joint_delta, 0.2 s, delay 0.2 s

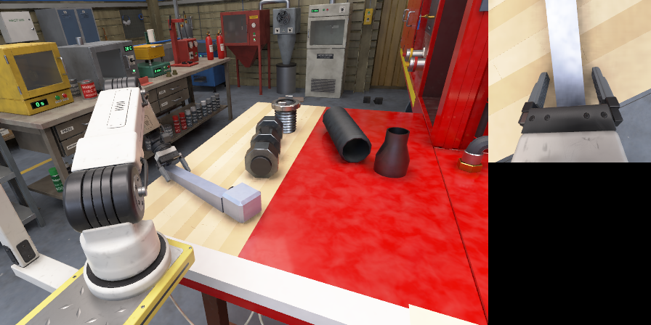R joints -37 71 57 -22 95 -24, 535 229 20, -28 -68 -68, -92 38 0, 68. Camera -117 -335 490, 80 38 -47, 41 -91 -6

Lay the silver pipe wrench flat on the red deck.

R500504498498499501464
